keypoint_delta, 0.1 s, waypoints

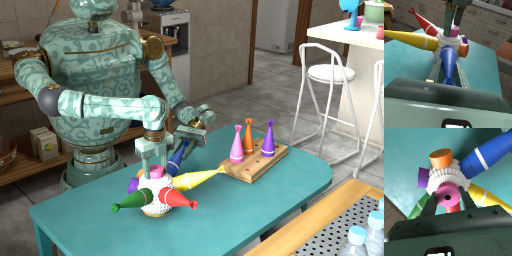R -110 666 1107, 0 100 0, 82 0 57, 50. L -42 684 1248, -42 34 -84, -89 1 45, 32. Base. Camera 803, 0 42 91, 100 0 0

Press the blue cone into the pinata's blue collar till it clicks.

R500504500503501504494501496 L503497505503500499495500503 B500500501
